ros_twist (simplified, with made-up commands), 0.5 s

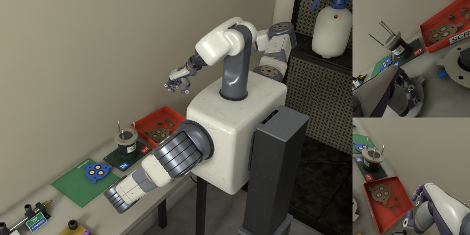R 528 -320 184, 0 0 -100, 90 43 0, 15, tips 17 26 106, 17 68 108, 6 44 74, -10 40 66, -21 39 59. L 388 -48 8, 0 2 -100, -97 -25 0, 6, tips 18 -32 107, 18 -60 108, 7 -45 63, -10 -43 56, -22 -42 51. Base. Camera -473 859 1227, 52 -60 -61, -76 -65 -1

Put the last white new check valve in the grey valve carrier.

right_twist: {linear: {x: 0.000, y: 0.000, z: 0.000}, angular: {x: 0.00, y: 0.00, z: 0.00}}
right_gripper: {position: 0.015}
right_thumb: {thumb_x: 0.000, thumb_y: 0.000, thumb_z: 0.000}
right_index: {index_x: 0.000, index_y: 0.000, index_z: 0.000}
right_middle: {middle_x: 0.000, middle_y: 0.000, middle_z: 0.000}
right_ring: {ring_x: 0.000, ring_y: 0.000, ring_z: 0.000}
right_little: {little_x: 0.000, little_y: 0.000, little_z: 0.000}
left_twist: {linear: {x: 0.001, y: 0.000, z: 0.024}, angular: {x: 0.00, y: 0.00, z: 0.00}}
left_gripper: {position: 0.021}
left_thumb: {thumb_x: -0.004, thumb_y: 0.038, thumb_z: 0.012}
left_index: {index_x: -0.006, index_y: -0.044, index_z: 0.010}
left_middle: {middle_x: 0.000, middle_y: 0.001, middle_z: 0.010}
left_ring: {ring_x: 0.001, ring_y: 0.002, ring_z: 0.007}
left_little: {little_x: 0.000, little_y: 0.002, little_z: 0.007}
cmd_vel: {linear: {x: 0.000, y: 0.000}, angular: {z: 0.000}}
